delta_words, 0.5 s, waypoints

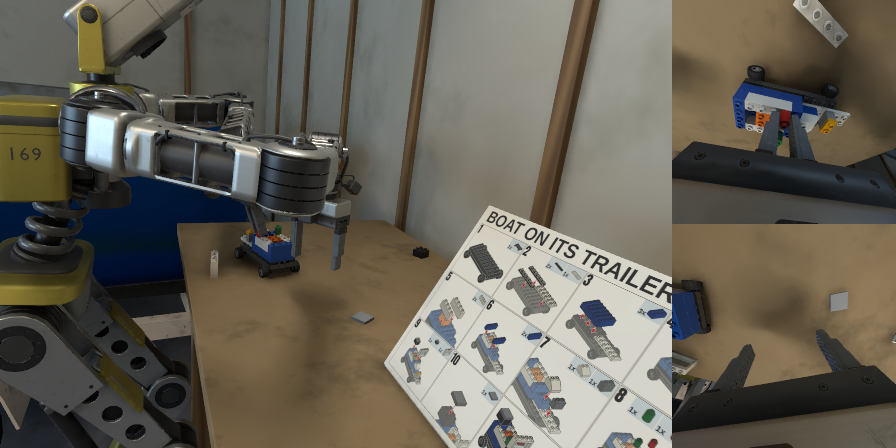R -13 317 872, 0 100 0, 82 0 -58, 86. L -148 322 1044, 28 94 19, -58 0 81, 15. Base. Camera 419, 2 27 96, 100 -9 0

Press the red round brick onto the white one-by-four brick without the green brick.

R right 0 L up 1 tipaway 0 open 13 B500500500
